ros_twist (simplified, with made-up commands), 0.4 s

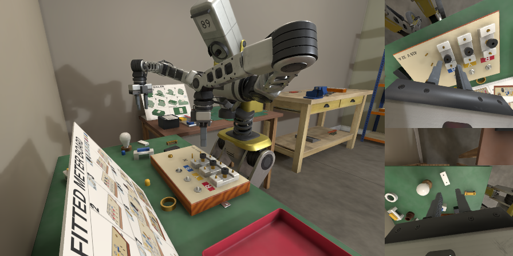R 380 -279 1001, 0 0 -100, -97 -24 0, 32. L 278 163 935, 0 0 -100, 55 84 0, 33. Base. Camera 621 705 1183, -46 -84 -29, -87 49 -2

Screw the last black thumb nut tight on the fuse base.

right_twist: {linear: {x: 0.000, y: 0.000, z: 0.000}, angular: {x: 0.00, y: 0.00, z: 0.00}}
right_gripper: {position: 0.032}
left_twist: {linear: {x: -0.001, y: 0.091, z: 0.051}, angular: {x: -0.01, y: 0.00, z: 0.67}}
left_gripper: {position: 0.033}
cmd_vel: {linear: {x: 0.000, y: 0.000}, angular: {z: 0.000}}
